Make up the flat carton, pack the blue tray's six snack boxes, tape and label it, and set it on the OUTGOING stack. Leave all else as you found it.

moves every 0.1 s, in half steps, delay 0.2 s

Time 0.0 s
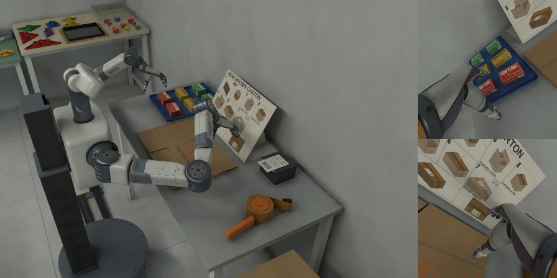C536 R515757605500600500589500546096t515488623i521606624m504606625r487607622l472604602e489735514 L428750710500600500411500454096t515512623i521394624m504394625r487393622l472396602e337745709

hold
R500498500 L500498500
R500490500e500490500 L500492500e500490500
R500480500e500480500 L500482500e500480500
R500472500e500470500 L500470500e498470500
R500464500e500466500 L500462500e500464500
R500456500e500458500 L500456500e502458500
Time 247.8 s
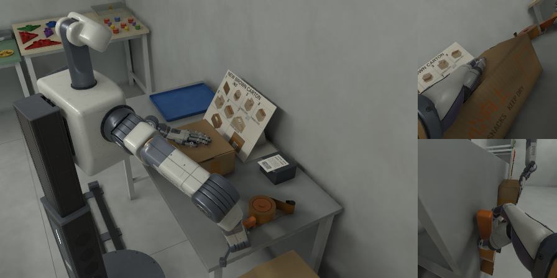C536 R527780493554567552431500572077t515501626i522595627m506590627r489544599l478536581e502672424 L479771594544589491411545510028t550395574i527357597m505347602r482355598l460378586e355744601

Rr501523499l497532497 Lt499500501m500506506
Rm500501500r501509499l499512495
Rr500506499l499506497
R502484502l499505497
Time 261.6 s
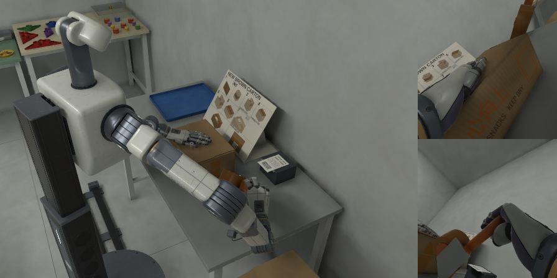C536 R534739508495512599503401512000t494546617i524550623m505548622r490543556l478542551e508688436 L479771594544589491411545509029t550395575i527357598m504347602r482355598l460377585e355744601

R496518501508514499500 Lt500500499
R496520503508510499500 Lt500500499i500501500l501503504
R496520503506508499500 Li500501499m500506506l501502503
R498514502504504499500 Lt499499500i500501499l501503504
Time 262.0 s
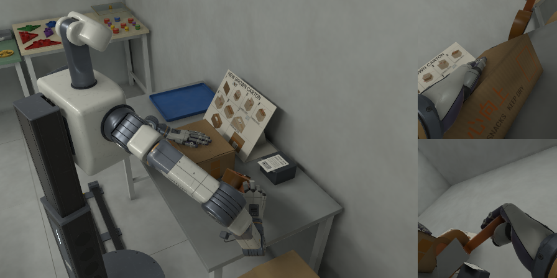C536 R534742508504508600502400508000t494546617i524550623m505548622r490543556l478542551e508692437 L479771594544589491411545509028t551395575i527357598m504347602r482355598l460378585e355744601

Lt498499500i500501499l500503503
Li500500498r501511511l500502503
Lt501501500i500499497
Lt501500500i500498496
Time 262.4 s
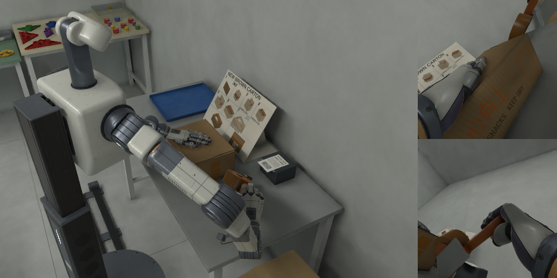C536 R533744509507507600501400507000t494546617i524550623m505548622r490543556l478542551e508694438 L479771594544589491411545509028t550394574i527357598m504347602r482355598l460377585e355744601

R502506500498500498500t522528488i496485493m500489493r500499501l500500501 Lt503501500i501498495l501505506
R502514500494500499500t520516497i498494497m500497498r500498503 Lt501501500i500498495l500506506
R502520498490500499500t516500505i500503501m500506502r500499505l501498505 Lt501501500i501497494l500503502
R502524498488500502500t518492507i501506501m501508503r500498506l501498508 Li500497494l500505505
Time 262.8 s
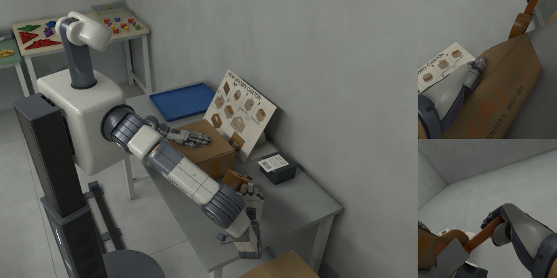C536 R533745508507509599500400509000t493545617i523551624m505548622r490543556l478542551e508694438 L479771594544589491411545509029t552395574i527355596m504347602r482355597l460377586e355744600

R502524498486500502500t523490507i500505501m501508502r500499504 Lt501500500i501497493l500502502
R502524498486500502500t523493504i499502500m501505501r500500502l500499504
R502524498486500500500t516493501i500504500m501504500r500500502 Lt500500501i500499497
R502526498486500500500t507495500i500503500r500500502 Li499501503r501512511
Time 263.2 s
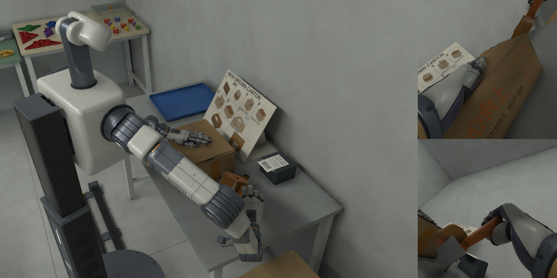C536 R533750507507518598501402518007t516536624i524558625m506558625r490541563l479539559e507693437 L479771594544589491411545510030t552395573i528352590m504347602r482355597l460377585e355744601

R504526497484500500500t497498500i500501500r500500502 Li499503505
R504528497484500500500t493501500r500500502 Lt498500501i499504505
R504528497484500500500 Lt499501501i500504505r501512511
R502526498486500500500
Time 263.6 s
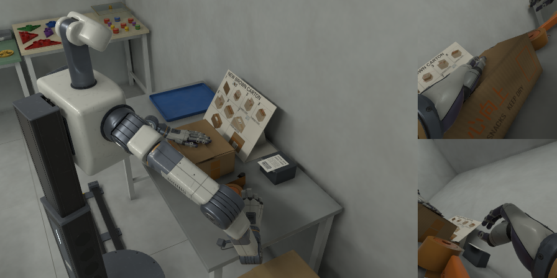C536 R533755506507528596501404528014t518532624i524560625m507560625r490541565l478539559e507693437 L479771594544589491411545509029t552394574i527355594m504347602r482355597l460377585e355744601

R504520497488500500500t499501500 Lt500501502i500501502
R502512500
Lt499501502
Lt499501501i500501501
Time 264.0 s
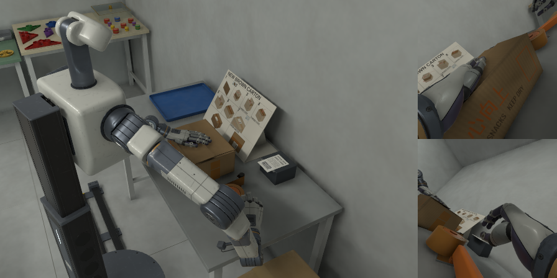C536 R533760505507535593500407536012t516533624i524560625m507560625r490541566l478539559e507693436 L479771594544589490411545510029t551395574i527356596m504347602r482355597l460377585e355744601

hold
R502496502t499494500i500506500m500506500 Li500501501
R502472502t499483500i500517500m500517500 Lt501501502
R502446502
R502430502t500489500 Li500501502r501512512
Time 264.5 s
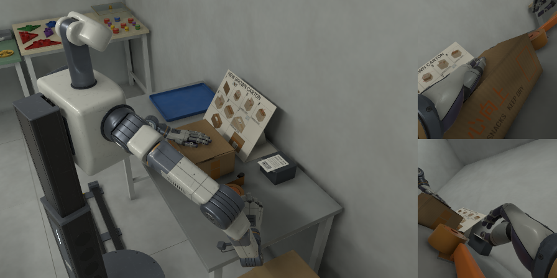C536 R533759506507535593501407536018t515530625i524563625m507564625r490541566l478539559e507691435 L479771594544589490411545509029t550395574i527356596m504347602r482355597l460377585e355744601

R502430502500498498500 Lt500500501
R498444500496494486500
R490464498492488475500 Li500500499
R483476494491484467500 Li500501500
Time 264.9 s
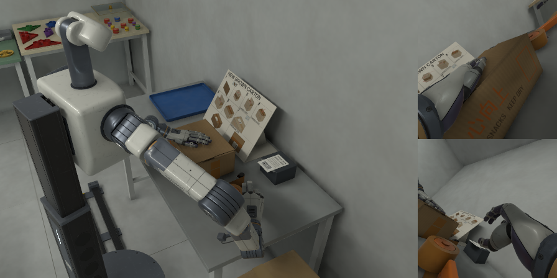C536 R533745505507536593499407536046t515516625i524577625m507577625r490541566l478539559e505679429 L479771594544589491411545509029t551395575i527356597m504347602r482355597l460377585e355744601

R479480493489482465500 Lt500501500m500506507
R478486491489480467500 Li500501502
R478488491489480469500 Li500502503
R481492493489480469500 Lt499500501i500501502m500506506
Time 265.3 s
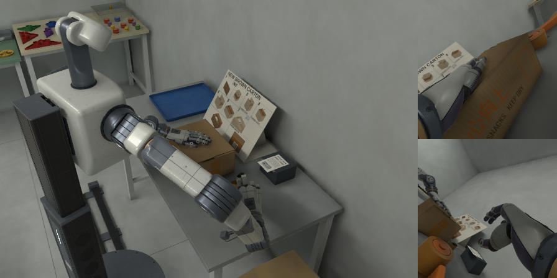C536 R528740504506542591470414542046t515516625i524577625m507577625r490541566l478539559e503672425 L479771594544589491411545509029t551395574i527356596m504346602r482355597l460377585e355744601

R481496493489478469500 Li500501501m500505506
R485500494489476469500
R489502496490476471500 Lt498499501
R492504497490476471500 Lm500509509l501503503
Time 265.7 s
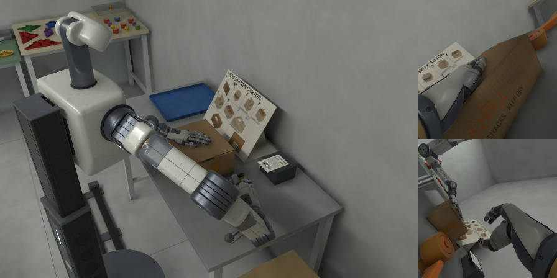C536 R524739502503547588449425542046t515516625i524577625m507577625r490541566l478539559e501668423 L479771594544589491411545509029t551395574i527356596m504346602r482355597l460377585e355744601

R494506499492476471500 Lt499500501m500510509r502512512
R496508499492476471500 Lt498500500i500502502m500509508
R498510500490476471500 Lt499501500m500506505r502512511
R500512500490474471500 Lt502502501l500503503
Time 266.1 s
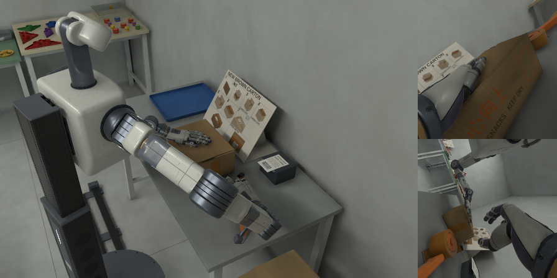C536 R521739501499553585428441535046t515516625i524577625m507577625r490541566l478539559e501666423 L479771594544589491411545509028t551394575i527356597m504347602r482355598l460377585e355744601

R502514502492474471500 Lt502501501i500501501m500506506
R505518503492474473500 Lm500505506
R509520505492474473500 Lt501500501
R511526504492474473500
